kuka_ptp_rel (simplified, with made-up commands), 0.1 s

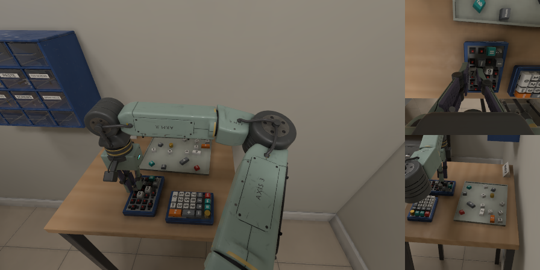R joints 37 101 -78 121 -75 95 -86, 589 171 54, 0 0 -100, -14 -99 0, 15. Torso joints 568. Base. Camera 242 -8 510, 78 -7 -62, -10 -100 0

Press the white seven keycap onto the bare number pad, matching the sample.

PTP_REL {A1 -0.05, A2 -0.32, A3 -0.55, A4 0.07, A5 -0.55, A6 -0.29, A7 -0.02}
GRIP(10.8)
